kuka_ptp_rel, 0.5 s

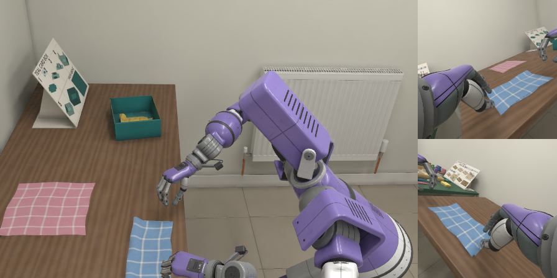R joints 132 76 -105 134 46 -33 61, 498 -151 88, 23 32 -92, 87 36 34, 17, tips 15 31 124, 21 63 126, 4 63 125, -13 63 122. L joints 65 74 -38 140 34 -40 64, 485 138 88, 32 -43 -85, -87 22 -44, 17, tips 15 -31 125, 21 -63 126, 4 -63 125, -13 -63 122. Torso joints 276. Base. Camera 520 969 1051, -10 -84 -54, -99 8 6

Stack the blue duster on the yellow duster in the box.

R: PTP_REL {A1 6.43, A2 -5.20, A3 -3.42, A4 -9.94, A5 26.76, A6 4.31, A7 -28.59}
R: GRIP(50.6)
R: SET_thumb({thumb_x -0.1, thumb_y -17.2, thumb_z 0.0})
R: SET_index({index_x 0.2, index_y 16.6, index_z 0.1})
R: SET_middle({middle_x 0.0, middle_y 17.7, middle_z 0.0})
R: SET_ring({ring_x 0.0, ring_y 17.4, ring_z 0.1})
L: PTP_REL {A1 11.86, A2 -1.93, A3 -5.76, A4 -5.92, A5 21.58, A6 0.00, A7 -21.88}
L: GRIP(50.8)
L: SET_thumb({thumb_x 0.0, thumb_y 17.6, thumb_z 0.1})
L: SET_index({index_x 0.1, index_y -17.3, index_z -0.2})
L: SET_middle({middle_x 0.0, middle_y -18.2, middle_z 0.0})
L: SET_ring({ring_x 0.0, ring_y -17.9, ring_z 0.1})
